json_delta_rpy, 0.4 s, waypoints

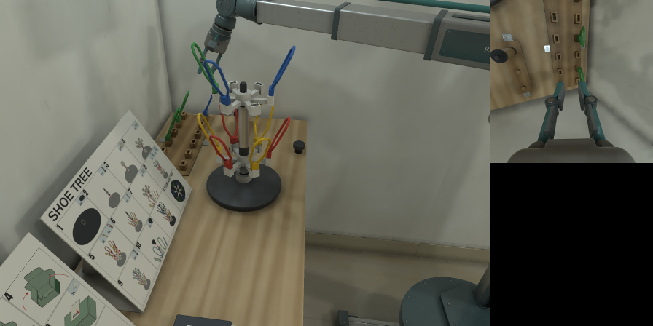R 951 -342 254, 39 5 -92, 92 0 39, 24. Base. Camera 652 834 749, 12 -80 -59, -99 -14 -1

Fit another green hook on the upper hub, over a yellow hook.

{"arm": {"position": {"x": 71.6, "y": -45.4, "z": -78.6}, "rotation": {"roll": -2.5, "pitch": -0.9, "yaw": -1.4}, "grip": 0.24}}
